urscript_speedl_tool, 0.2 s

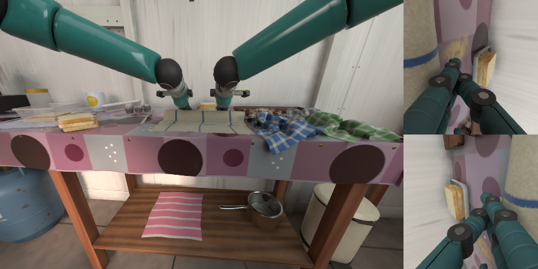R 84 76 574, 8 45 89, -3 89 -45, 0, tips 0 22 143, 12 21 158, -12 21 158. L -62 78 587, 10 44 89, 5 -90 44, 0, tips 0 -20 144, 12 -21 158, -12 -18 157. Base. Head 6 20. Camera 939, 0 34 94, 100 0 0

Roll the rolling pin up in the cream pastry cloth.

speedl(in_tool([0.003, -0.011, 0.038, 0.00, 0.00, 0.00]), a=5) # right
rq_move(255) # right
set_thumb([0.000, -0.002, 0.005]) # right
set_index([0.000, -0.028, -0.006]) # right
set_middle([0.000, -0.014, -0.010]) # right
speedl(in_tool([-0.002, 0.012, 0.042, 0.00, 0.00, 0.00]), a=5) # left
rq_move(255) # left
set_thumb([0.000, 0.010, 0.008]) # left
set_index([0.000, -0.008, 0.000]) # left
set_middle([0.000, 0.012, -0.006]) # left
set_base([0.000, 0.000, 0.00])
set_head([0.00, 0.00])
